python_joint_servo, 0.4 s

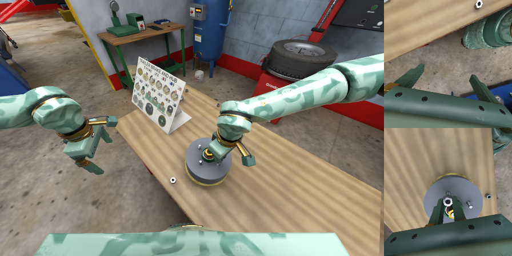R joints 109 28 -118 125 -115 78 -147, 349 -105 156, 1 -1 -100, -64 77 -1, 20. L joints 119 70 -124 132 -119 91 -48, 344 302 190, 0 0 -100, -99 -16 0, 110. Torso joints 372. Base. Head 0 50. Camera 131 0 584, 64 0 -77, 0 -100 0
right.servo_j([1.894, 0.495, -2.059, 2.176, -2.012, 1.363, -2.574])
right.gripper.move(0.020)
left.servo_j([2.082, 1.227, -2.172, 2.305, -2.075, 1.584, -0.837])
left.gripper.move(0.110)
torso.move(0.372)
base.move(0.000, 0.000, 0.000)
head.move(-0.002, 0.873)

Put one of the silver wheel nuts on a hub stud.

right.servo_j([1.878, 0.490, -2.066, 2.164, -2.015, 1.355, -2.576])
right.gripper.move(0.000)
